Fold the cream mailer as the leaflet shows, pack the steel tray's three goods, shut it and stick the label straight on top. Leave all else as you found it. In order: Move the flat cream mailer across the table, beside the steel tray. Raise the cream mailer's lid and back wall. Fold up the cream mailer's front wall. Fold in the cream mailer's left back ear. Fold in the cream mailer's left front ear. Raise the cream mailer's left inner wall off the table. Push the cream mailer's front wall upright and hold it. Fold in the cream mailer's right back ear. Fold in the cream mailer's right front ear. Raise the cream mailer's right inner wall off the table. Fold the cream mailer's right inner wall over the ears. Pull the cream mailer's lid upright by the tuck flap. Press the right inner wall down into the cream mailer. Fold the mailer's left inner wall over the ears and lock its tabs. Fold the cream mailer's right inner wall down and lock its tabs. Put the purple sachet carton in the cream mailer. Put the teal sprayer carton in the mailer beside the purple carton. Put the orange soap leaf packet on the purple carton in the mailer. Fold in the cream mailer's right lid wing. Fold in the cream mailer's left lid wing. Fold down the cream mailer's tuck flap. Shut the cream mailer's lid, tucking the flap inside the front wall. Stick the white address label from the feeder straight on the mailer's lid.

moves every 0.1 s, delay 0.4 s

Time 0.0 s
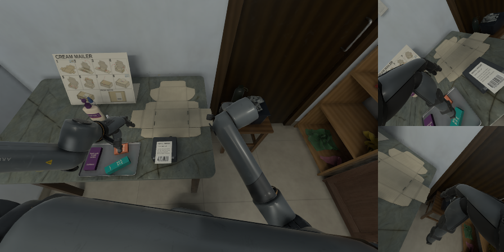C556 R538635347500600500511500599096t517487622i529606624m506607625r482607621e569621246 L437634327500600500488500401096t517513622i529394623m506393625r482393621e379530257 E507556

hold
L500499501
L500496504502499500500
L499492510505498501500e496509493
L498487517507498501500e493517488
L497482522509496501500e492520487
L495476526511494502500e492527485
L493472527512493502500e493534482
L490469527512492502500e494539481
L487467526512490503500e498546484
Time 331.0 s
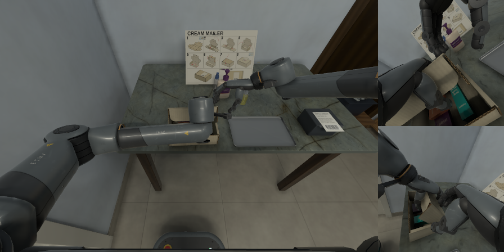C550 R535603367462589476420482558055t517511623i527582625m506582625r484583621e605530294 L514620367500599517501517401071t517495623i528407624m506408624r484411621e428582303 E500550

hold
R500502499 L501500498499501500500t500494500i499507500m500504500
R500503498 L501494497t501488500i499510500m500505500
R501503498i500499500 L501488497500500500500t501481500i499511501m500506500r500503500e499493503
R501502498 L501485498501500500500t501490500i499507500
R500502497 L500486499496500500500t500494500i499507500m500506500
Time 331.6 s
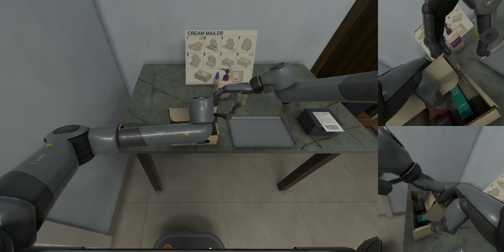C550 R535605365462589475421482558056t517511623i527583625m506582625r484583621e606530293 L514621367500598517501517402071t517496623i528407624m506408624r484411621e428582303 E500550

Ri500497500 L500488500490500500500t500499500m500505500r500501500
Ri500496500 L500489502486500501500t499511500i501494500m500497500r500499500
L500490503484500501500t500514500i501491500r500498500
Ri500496500 L500493503489500500500t500512499m500495500
Ri500496500 Lt500506499
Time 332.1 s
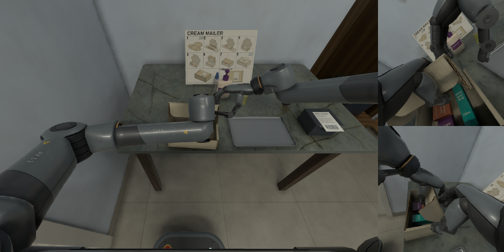C550 R535605364462589476421482558056t517511623i527585625m506582625r484583621e607530292 L514616365500599516500516401050t517484624i527419625m506415625r484414621e427580304 E500550

hold
Ri500496500 Lt501499500
R500500500500500500500i500496500 L500500500t501497501
Lt501496501
Ri500496500 Lt501495501
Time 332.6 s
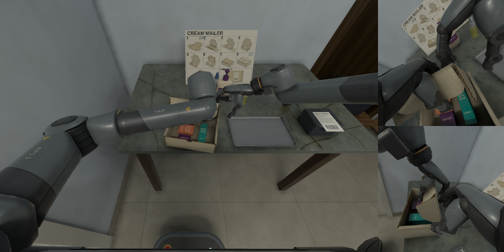C550 R535605364462589476421482559056t517511623i527583625m506582625r484583621e607530292 L514612364500600496500496400072t516501623i527412625m506412625r484412621e430577306 E500550

Lt501493501
Lt501493501
Lt500493501
Lt500494500
hold
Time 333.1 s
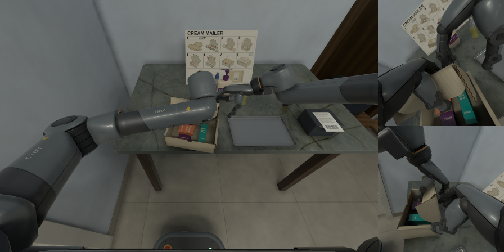C550 R535605364462589476421482559055t517511623i527582625m506582625r484583621e607530292 L514612364500600496500496400071t517499623i527412625m506412625r484412621e430577306 E500550

R500501499 Lt500495500
R500502498
R500503497499499499500i500497501 L500498501497500500500
L499496503490500500500
R500502499500499500500i500497500 L499495504485500500500t500497500
L500494504485500500500
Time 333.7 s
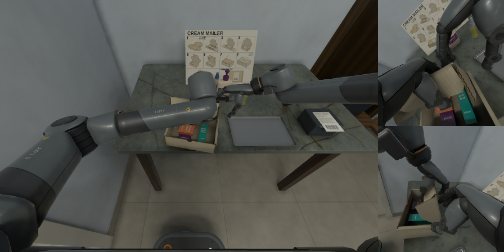C550 R535605364462589476421482559055t517511623i527582625m506582625r484583621e607531292 L514613364500600496500496400065t517494624i527412625m506412625r484412621e430577306 E500550

L501495503489500500500
hold
hold
L500498500
Lt502497500r500500501
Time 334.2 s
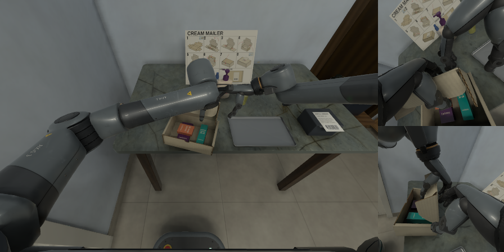C550 R535605364462589476421482559055t517511623i527583625m506582625r484583621e607531292 L514611364500598479499479402065t516494623i527412625m506412625r484412621e434575307 E500550

R503501500t500506501i499494500m500495500r500495500 Lt502502501i500496500m500495500r500495501
R512500504t500506500i500495500 Lt502510501i501490500m500490500r499491500
R520501503501498499500i500495500m500495500r500495500 Lt502514500i501488501m500485500r499486499
R523502495505496499500t500504500i499495500m500494500r500495500 Lt502518496i501489500m500486500r499488500
R524505483509494499500t500504500i499494500m500494500r500495500 Lt501514495i501493499
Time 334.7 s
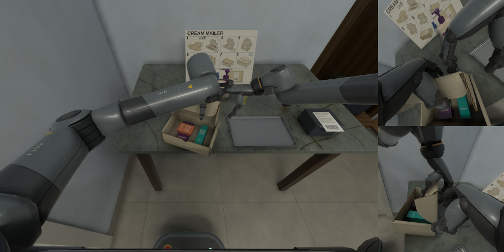C550 R535606364462589475421482559055t517511623i527581625m506582625r484582621e607531292 L514610365500597475499475403066t516494623i527412625m506412625r484411621e435574308 E500550

R525508469513491499500i499494500m500494500r500495500 Lt501509496i500495499r500496500
R520511461515490498500t500504500i499494500m500494500r500495500
R509512459514490498500t500504500i499494500m500494500r500495500 Lt501499500m500499500
R496512459512491499500t500504500i499494500m500494500r500495500 Lt500497502r500499500
R484514458510493499500t500504500i499494500m500494500r500495500 Lt500495503
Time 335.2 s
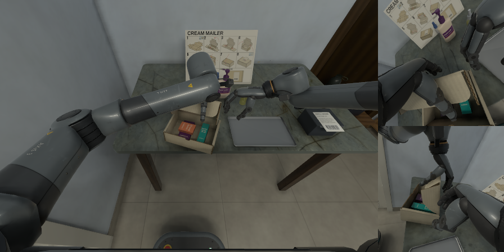C550 R548608358466592484415477548036t517519624i526572625m506572625r485573621e614532283 L514610365500597475499475403096t518519619i529396624m506394625r482394621e435574308 E500550

R477514458509494499500t500505500i499494500m500494500r500495500 Lt500494503
R475514458509494499500t500505500i499493500m500494500r500495500 Lt500495502
R474514459509494499500t500505500i499493500m500494500r500495500 Lt500495502
R474514462508494499500t500505500i499493500m500494500r500494500 Lt499495502
R472516470506495500500t500505500i499493500m500494500r500494500 Lt499495502
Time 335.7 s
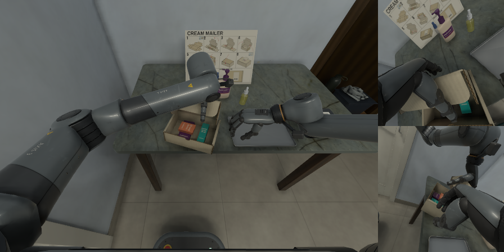C550 R547616338470595500409471530023t517524624i525563625m506563625r486566621e622533270 L514610365500597475499475403096t518518620i529396624m506393625r482393621e435574308 E500550

R467517481t500505500m500494499r501494500
R465518490t500505500i500497499r501494500
R466518496500500500500t500505500r500495500
R472516502t500506500
R482513510t500506500
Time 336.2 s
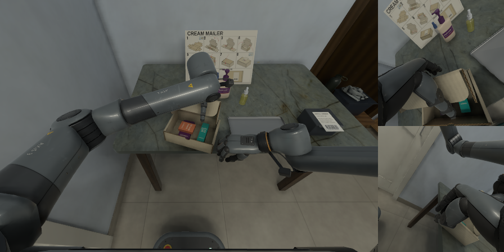C550 R532624319471595510406469517005t517532624i524553626m506554625r486558621e625537264 L514610365500597475499475403096t517513622i529396624m506393625r482393621e435574308 E500550

R490508512t500503500
R496503507t501509497i500494498m500498499
Rt502520492i499488495m500495498 Lt499499500
Rt503527487i499484492m500492496
Rt502518492i499488495m500495498
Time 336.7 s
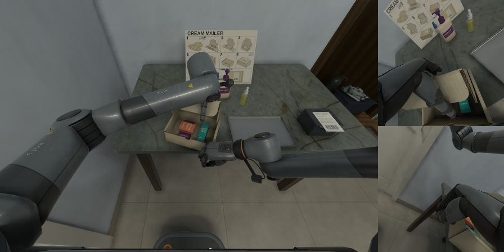C550 R517633320471595510406469517000t517539624i524552625m506551624r487552621e620550277 L514610365500597475499475403096t517512622i529396624m506393625r482393621e435574308 E500550

Rt502509496i499493497m500498499
Rt501500499i500499499m500501500
Rt501499499i500499499m500501500 L499500499t500498501
L499499498
hold
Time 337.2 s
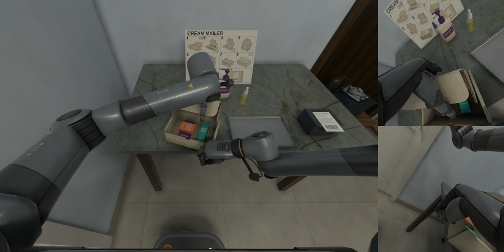C550 R517634320471595510406469517000t516543623i524551625m506550624r487552621e620550277 L514610365500597475499475403096t517512622i529396624m506393625r482393621e435574308 E500550

Rt500502500
hold
hold
R502500504m500499500 L496495496501507500500t501498501
R503500507i500498500 L492489492503513500500
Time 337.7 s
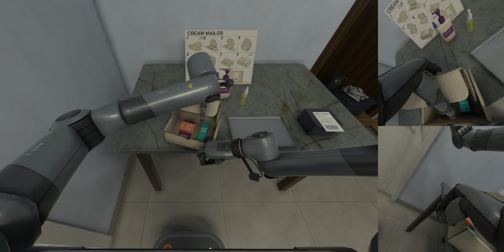C550 R517633320471595510406469517000t516540622i524552624m506550624r487552621e620550277 L514610364500597475499475403096t517512622i529396624m506393625r482393621e435574308 E500550

R503500507 L490483492503513500500
R504501508 L492478493502510500500
R505501508 L496475494501506500500t500500499
R505500507 L498473495500503500500t500502499
L498470496501501500500e497487503
R500500501 L499468498502498499500e499484504
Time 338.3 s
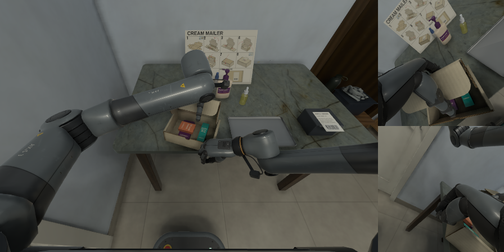C550 R518633322471595510406469517000t516540623i524552625m506550624r487552621e620550278 L511605362497598478485478403096t517511623i529395624m506393625r482393621e429573307 E500550

Ri500498499 L501466500504496499500
L502468502505495499500
Rt501503500i500497499 L502480502503496499500
hold
hold
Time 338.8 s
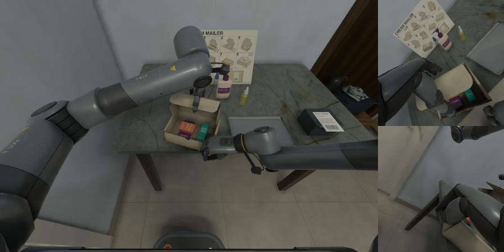C550 R520634325470595510406469517000t516540623i524552625m506550624r487552621e620549279 L509588359497598482482482403096t517512622i529395624m506393625r482393621e427565309 E500550

Rt501503499 L499500500
hold
Rt500502499i500498499
hold
L500499499
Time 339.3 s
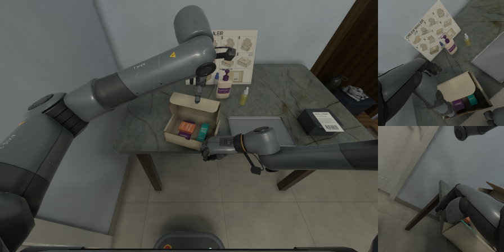C550 R520634325470595510406469517000t516540623i524551625m506550624r487552621e620549278 L510581360498599486486486402096t517512622i529395624m506393625r482393621e428563309 E500550

hold
hold
hold
Rt501503499i500497499
hold
hold
hold
Rt500502499i500498499
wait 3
Ri500498500
Rt501503500i500497500
Ri500497499
hold
hold
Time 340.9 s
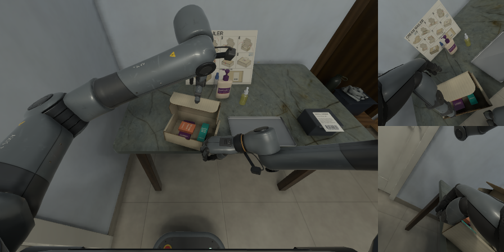C550 R520634325470595510406469517000t516540623i524552624m506550624r487552621e620549279 L510581360498599486486486402096t517512622i529395624m506393625r482393621e428563309 E500550

hold
hold
hold
hold
hold
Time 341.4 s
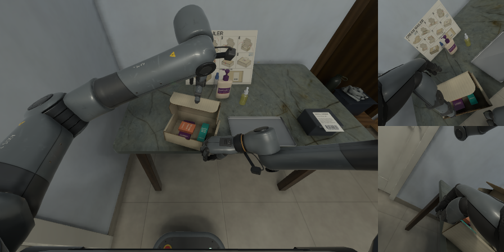C550 R520634325470595510406469517000t516541623i524552625m506550624r487552621e620549279 L510581360498599486486486402096t517512622i529395624m506393625r482393621e428563309 E500550

hold
Rt500502499
Ri500498500
hold
Ri500498499
hold
Ri500498499
Rt501503499i500497499
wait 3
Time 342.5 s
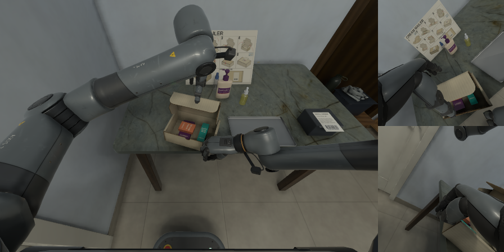C550 R520634325470595510406469517000t516540623i524552625m506550624r487552621e620549279 L510581360498599486486486402096t517512622i529395624m506393625r482393621e428563309 E500550

hold
hold
Ri500498499
hold
hold
Rt500502499
hold
hold
hold
Rt501503500i500497499
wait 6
Ri500498500
hold
Ri500497499
hold
hold
Ri500498499
Rt500502499
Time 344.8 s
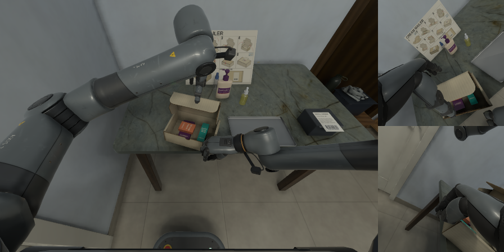C550 R520634325470595510406469517000t516541623i524552625m506550624r487552621e620549279 L510581360498599486486486402096t517512622i529395624m506393625r482393621e428563309 E500550

hold
hold
hold
Rt501503499i500497499
hold
hold
hold
hold
hold
Rt500502499i500498499
hold
hold
hold
Rt501503500
hold
hold
Ri500497499
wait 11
Rt500502499
hold
hold
hold
hold
Rt501503499
hold
hold
R502500504 L500501504t499489502i500504501m500504500r500504500
R503500508500499500500t500502499 L501501508499499501500t499484502i499509501m500509500r501510500
R505500510500498500500 L501502510t500483501i499510500m500511500r501511500
R507500510500497500500i500498500e496490507 L501502509499499500500t500487500i499508499m500511500r501511500
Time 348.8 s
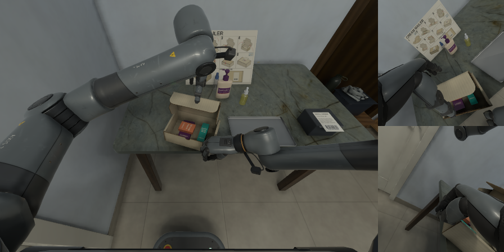C550 R520634325470595510406469517000t516541623i524552624m506550624r487552621e620549279 L510581360498599486486486402096t517512622i529395624m506393625r482393621e428563309 E500550

R508500510500497500500e495491507 L500501509498499500500t500488500i499508499m500511500r501511500
R508500510500497500500t501503500i500497499 L500501509498499500500i499511500m500512500r501511500
R508501510500496499500 L500502509499499500500i499511500m500512500r501511500
R508501510500496499500 L500501509499499500500t500494500i500501500m500499500r500504500
R507500510500496500500t501503499 L500501509498499501500t501483498i500504500m500500499r500502500
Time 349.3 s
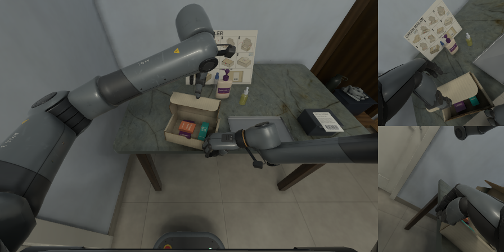C550 R522634330470595510406469513000t516540623i524552625m506550624r487552621e618547281 L510582364498599484487484402069t517492623i528408625m506406625r483407621e430563310 E500550

R507500511500496500500 L500501509t500502500i500501500m500501500r500503500
R506500511500496500500 L501502509499498500500t501494499i499509499m500508499
R506500510499497500500 L501502509499498500500t500508501i500502500m500505500
R506500511500497500500i500498499 L500501509499499500500t500505500m500503500
R505500511500496500500 L500501509498499500500
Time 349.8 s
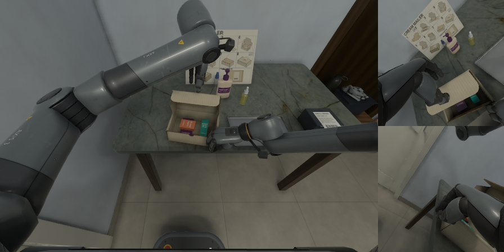C550 R526633335470595507405469506000t516540623i524551625m506550624r487552621e616544284 L510582369497598480489480403044t517477623i527419625m506415624r484417621e433561311 E500550

R503500507 L501502509i500499500
Rt500502499 L501502509499499500500
hold
R500500499
hold
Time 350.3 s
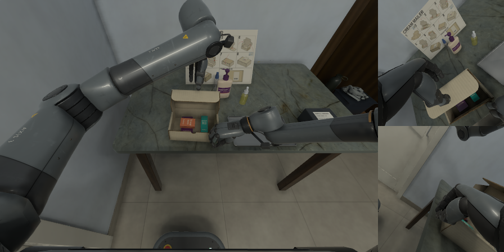C550 R529633341469595505405469500000t517540623i524552625m506550624r487552621e612543288 L511583375498597477492477403047t517485623i526422625m506421624r484420621e438559312 E500550

hold
R493502498503502502500t501503500 L500506499500501500500
R487503496505504504500 L501513498500502500500
R485503496506504504500i500497499 L501516497500503500500
R486502497506503504500t501503499 L501515497e496506498
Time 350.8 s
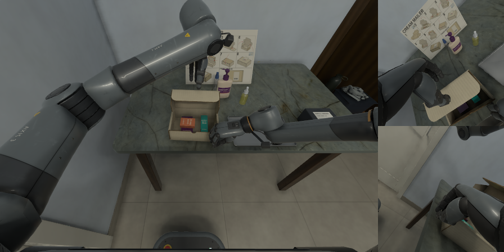C550 R529633341469595505405469500000t516540623i524552625m506550624r487552621e613543288 L511583376498597477492476403048t517485623i526421625m506421624r484420621e439559312 E500550

R488502499505503504500 L500515498500501500500e495504498
R489502501504503504500 L500515500499501500500
R489502502504503504500 L500514500497500501500
R490502502504503503500 L500514498495500501500
R495502501503502502500t500502499i500498499 L500514498493500501500
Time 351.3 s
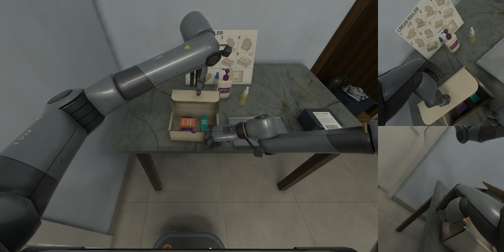C550 R523635340464592515407463502000t517541623i524552625m506550624r487552621e615550285 L511590375497597477489476403048t517485623i526421625m506421624r484420621e437562312 E500550

L499514498493500501500
L500512498495500500500
R500500500 L500511497496500500500
Rt501503500i500497500 L499510496t500498500
L499510495
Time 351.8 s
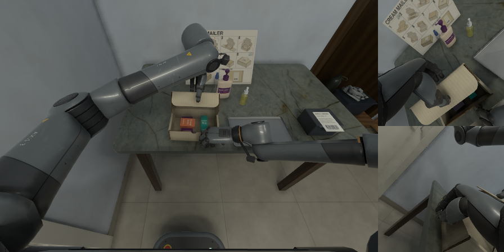C550 R518636341460589522409458504000t516540623i524552624m506550624r487552621e616557283 L511598374495595468489468406049t517487623i526421625m506421624r484420621e439564312 E500550

Rt501503499i500497499 L499508494503500500500t500497500
L499507492507500499500
L499507491509500499500t499495500
L499506492509500499500
L499505495
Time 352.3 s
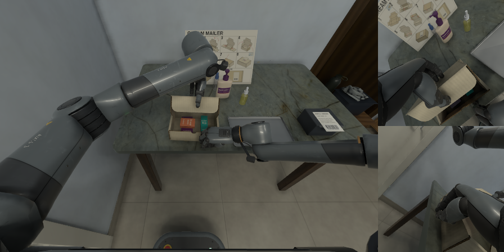C550 R518636341459589523410458504000t516540624i524552625m506550624r487552621e616558283 L511603372495593464489464407050t517488623i526421625m506421624r484420621e439567311 E500550

Lt500495500
L500502500500500500500
Ri500498499
Lt500495500
hold
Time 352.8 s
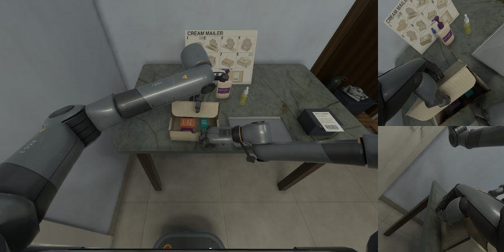C550 R518636341459589523410458504000t517540623i524551625m506550624r487552621e617558283 L511606368497597476489476404049t517487624i526421625m506421624r484420621e433571309 E500550

L500502500500500500500
L499505497504500499500
L499509493509500499500
L499510491511500499500
L499511491511500499500
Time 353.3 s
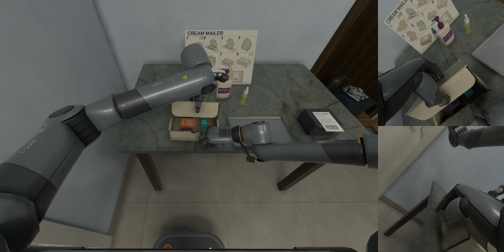C550 R518636341459589523410458504000t517541623i524552625m506550624r487552621e617558283 L511606368497597477489477403048t517486624i526421625m506421624r484420621e433571309 E500550

L499511492511500498500
L499511492511500498500m500501501
L499512493511500499500e488508492
L499512493511500499500e489508492
L499512493511500499500e490509492
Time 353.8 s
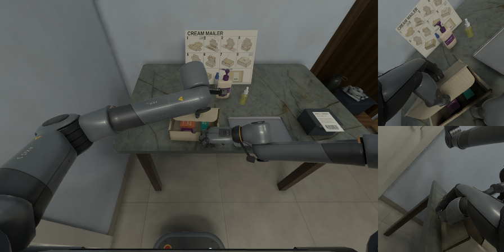C550 R518636341459589523410458504000t517541623i524552625m506550624r487552621e617558283 L510610365499600496489496401048t517485624i526421625m506421624r484420621e426577305 E500550

L499512494510500499500m500502500
L499508497506501499500i500501500m500502499
hold
R500500501 L500503500t500497499
hold
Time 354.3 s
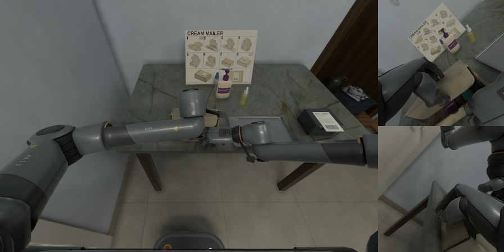C550 R518636341459589523410458504000t517541623i524552625m506550624r487552621e617558283 L510615361501598518489518402048t517485624i526421625m506420625r484420621e420581300 E500550

hold
R509497494 L500505498504500499500
R519493489499501499500 L500509496508500499500t500496500
R528488491497504498500 L499510496509500499500m500502500
R532483496495507497500 L499510496508500499500
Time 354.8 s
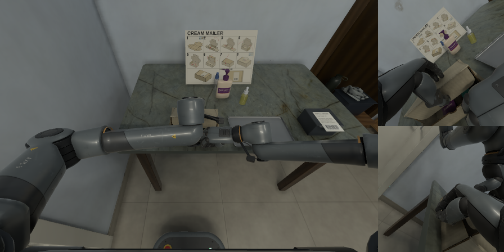C550 R518636341459589523410458504000t517541623i524552625m506550624r487552621e617558283 L510616361501598519488519403049t517486623i526421625m506420624r484420621e420582300 E500550

R535481498493508495500 L499509497507500499500m500503500
R533482499492508495500 L500508497506500499500
R520489500495505497500
R507497500
Lt500496500m500504499
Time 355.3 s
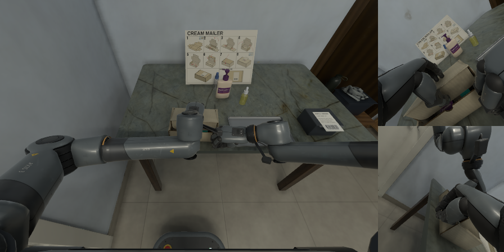C550 R532630337465591521409462513000t517541623i524552625m506550624r487552621e622549275 L510619360503594533489533406048t517486623i526421625m506420625r484420621e418585297 E500550

hold
R504500500500501501500 L500501500t500499500i500498500m500501499r500497500
R523498499501506504500t500498500i500503500m500505500r500504500 L500501499497500500500t500506500i501491500m500494500r499492500
R544497498503511507500t500489501i501512501m500512501r499511500 L500501497495500500500t500513500i501484500m500488500r499487500
R554496497503513508500t500484500i502516500m500516501r499516500 L500500497493500501500t500514500i501485499m500487500r499490500
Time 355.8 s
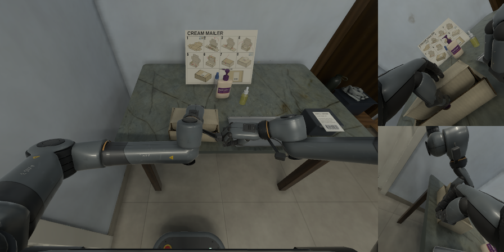C550 R539626337469594517408466521000t517541623i524552625m506550624r487552621e623541270 L510620359503593537489537408049t517486624i526421625m506420625r484420621e417587295 E500550

R555496497503514509500t500486500i501514500m500514500r499511500 L500501496491500502500t500515500i501494500m500489500
R554497498503514509500m500509500r499509500 L499501497490500501500t500513499i500501500m500495500e502493505
R553498498503514508500 L499500498489500501500t500505499m500501500
R553497498503514508500m500502500 L499502497488500502500t500498500i500505500
R555497497503514508500i500501500 L499505495488500502500t500496500i499506500m500504500
